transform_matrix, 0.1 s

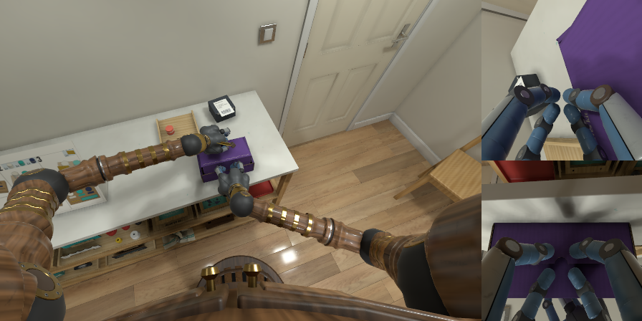R 552 14 80, 76 14 -64, 31 78 55, 37, tips 0 -29 179, 29 0 179, 0 28 179, -29 1 178. L 737 33 104, 63 -39 -68, -75 -52 -40, 13, tips 0 16 179, 17 0 179, 0 -17 179, -18 0 179. Base. Camera 103 -4 919, 52 -4 -85, -8 -100 0
right matrix: -0.575 0.310 0.757 0.552 0.610 0.779 0.145 0.014 -0.545 0.545 -0.637 0.080; gripper: 0.037; thumb: 0.000 -0.029 0.179; index: 0.029 0.000 0.179; middle: 0.000 0.028 0.179; ring: -0.029 0.001 0.178
left matrix: 0.199 -0.753 0.627 0.737 -0.760 -0.523 -0.387 0.033 0.619 -0.399 -0.676 0.104; gripper: 0.013; thumb: 0.000 0.016 0.179; index: 0.017 0.000 0.179; middle: 0.000 -0.017 0.179; ring: -0.018 0.000 0.179
base: 0.000 0.000 0.000

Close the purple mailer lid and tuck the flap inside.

right matrix: -0.579 0.310 0.754 0.539 0.608 0.780 0.147 0.011 -0.542 0.544 -0.640 0.078; gripper: 0.039; thumb: 0.000 -0.030 0.178; middle: -0.001 0.029 0.180; ring: -0.032 0.002 0.180
left matrix: 0.118 -0.685 0.719 0.732 -0.768 -0.522 -0.371 0.031 0.630 -0.508 -0.587 0.100; gripper: 0.016; thumb: 0.000 0.019 0.180; index: 0.016 0.000 0.179; ring: -0.021 0.004 0.182
